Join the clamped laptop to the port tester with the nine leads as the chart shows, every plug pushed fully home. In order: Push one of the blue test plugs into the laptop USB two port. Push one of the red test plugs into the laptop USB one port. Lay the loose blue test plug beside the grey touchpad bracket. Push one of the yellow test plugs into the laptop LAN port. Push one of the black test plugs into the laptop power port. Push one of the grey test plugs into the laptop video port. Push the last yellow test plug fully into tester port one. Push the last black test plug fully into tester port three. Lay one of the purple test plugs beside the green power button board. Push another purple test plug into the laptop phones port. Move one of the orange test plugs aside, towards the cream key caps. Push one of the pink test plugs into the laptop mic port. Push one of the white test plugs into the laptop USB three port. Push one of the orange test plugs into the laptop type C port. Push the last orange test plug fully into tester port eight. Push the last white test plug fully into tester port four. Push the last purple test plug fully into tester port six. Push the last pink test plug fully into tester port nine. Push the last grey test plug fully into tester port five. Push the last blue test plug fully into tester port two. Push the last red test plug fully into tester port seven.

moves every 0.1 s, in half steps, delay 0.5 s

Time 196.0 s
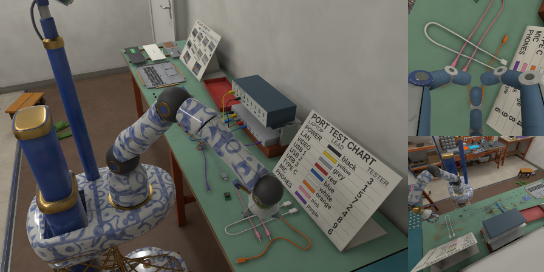C535 R542696431509584554593473526016t500484632i514508632m486508633e480607443

R501504521500560500500
R501506521500560500500
R500508520500560500500
R501508518500560500500
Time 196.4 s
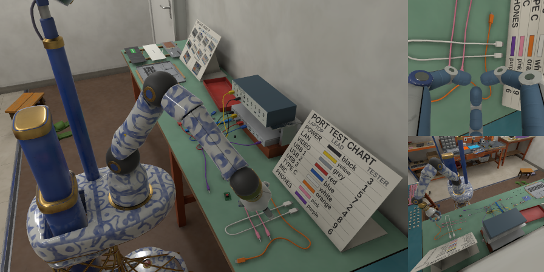C535 R543697435532583545595473483016t500484632i514508632m486508633e471599450

R502508517500560500500
R501510518500560500500
R500512516500560503500
R500512516500560503500
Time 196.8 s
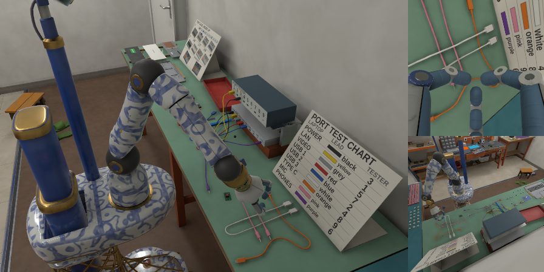C535 R544698440548584527579473445016t500484632i514508632m486508633e462593457

R502514514499556502500
R502512514500552500500
R505512514500552500500
R505512514499556502500
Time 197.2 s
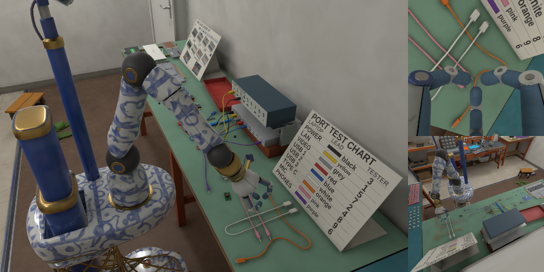C535 R544700442555584505548474416016t500484632i514508632m486508633e456591462

R505512514496560502500e532572670
R505510514497560500500e528594666
R506512512497562500500e527612653
R506512515497562500500e529624629
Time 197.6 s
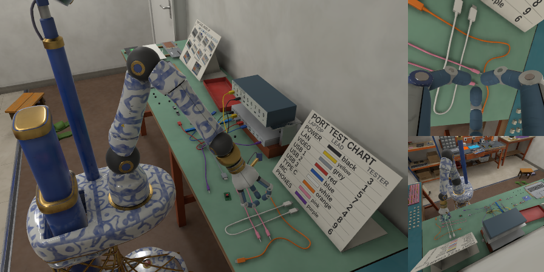C535 R544703445551584484512475404016t500484632i514508632m486508633e459592475

R505514514499562502500e531620597
R504514511500560500500e534614570
R505514509500560500500e540602544
R504518508499560502500
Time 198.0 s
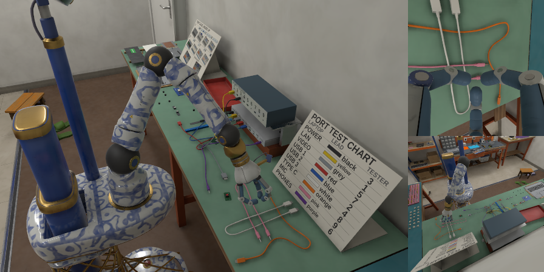C535 R544705446540585465472474407016t500484632i514508632m486508633e465604506

R503524500500550503500
R503530490502534501500
R501528486500520500500
hold
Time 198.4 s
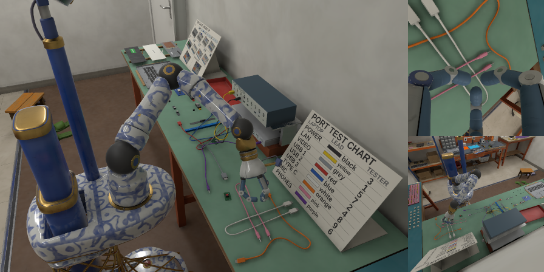C535 R545707449521584450436474428016t500484632i514508632m486508633e471629528

hold
hold
R500500500
R502502497501496496500
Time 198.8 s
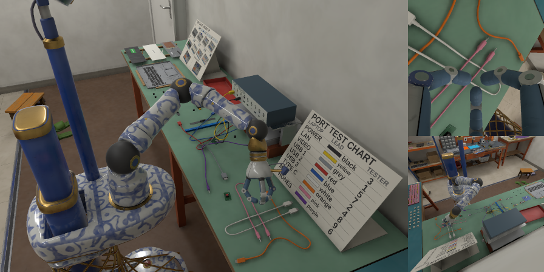C535 R545712449502584446415473455016t500484632i514508632m486508633e480643530

R505504491501488488500
R506508482502476481500
R510512475504466472500
R512512471503464470500
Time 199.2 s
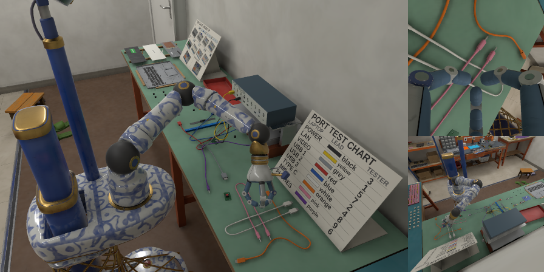C535 R545714448500584446413473458016t500484632i514508632m486508633e481645530

R511512470503466470500
R508516473504468472500
R493526469502478484500
R498504480501484486500
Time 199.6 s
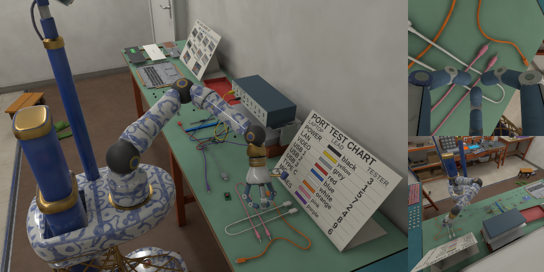C535 R547715446510584447415479451016t500484632i514508632m486508633e479642529

R509486489501484486500
R515478491502484484500
R509496492503486487500
R506504489504486488500
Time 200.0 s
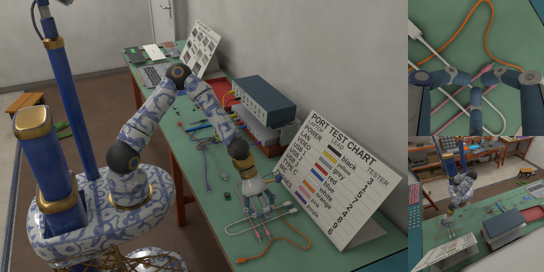C535 R550719441539581455428497431016t500484632i514508632m486508633e478618512

R504518488504484488500
R504536488504486488500
R502536494502496501500
R494526501498508516500
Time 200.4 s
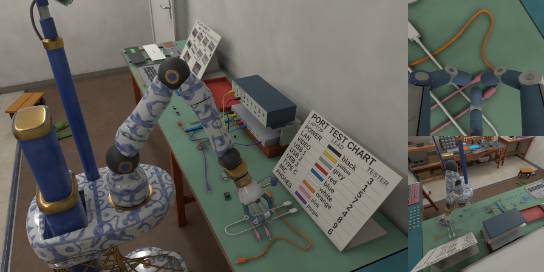C535 R550719437551576460436503423016t500484632i514508632m486508633e478602478

R490516503493516528500
R488520503493520532500m498500501
R485526503494520531500m496501502
R495512509494514521500m493502503
